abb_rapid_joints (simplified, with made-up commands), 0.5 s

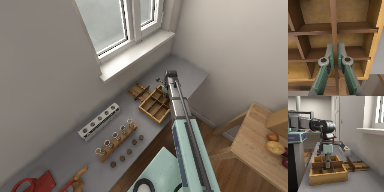R joints -45 84 94 90 0 -84 -48, 503 452 70, 0 0 -100, 100 5 0, 5. Torso joints 679. Base. Head 44 57. Camera 6 218 856, 40 38 -84, 69 -73 0
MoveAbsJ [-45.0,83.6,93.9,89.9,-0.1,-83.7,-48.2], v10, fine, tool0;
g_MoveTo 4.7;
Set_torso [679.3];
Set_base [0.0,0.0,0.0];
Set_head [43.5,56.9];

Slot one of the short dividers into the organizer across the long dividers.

MoveAbsJ [-44.9,82.4,95.0,91.0,-0.1,-82.5,-48.2], v30, fine, tool0;
g_MoveTo 0.0;
Set_base [-0.2,0.0,0.0];
